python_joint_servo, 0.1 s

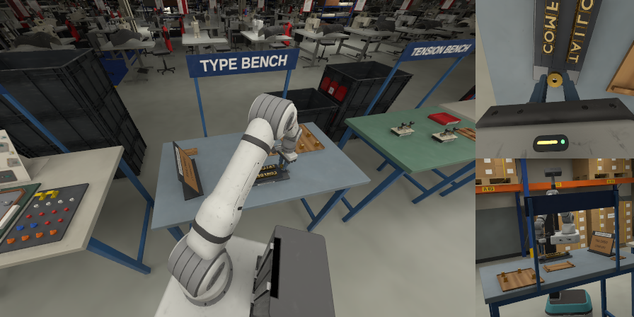R joints 112 47 87 0 46 -151, -165 -569 76, 0 0 -100, 64 -77 0, 26. Torso joints 594. Base. Head -77 46. Camera -58 71 747, 16 -68 -72, -97 -23 0
arm.servo_j([1.947, 0.822, 1.516, 0.000, 0.804, -2.637])
arm.gripper.move(0.026)
torso.move(0.594)
base.move(0.000, 0.000, 0.000)
head.move(-1.337, 0.800)

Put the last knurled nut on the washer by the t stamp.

arm.servo_j([1.949, 0.839, 1.492, 0.000, 0.811, -2.683])
arm.gripper.move(0.000)
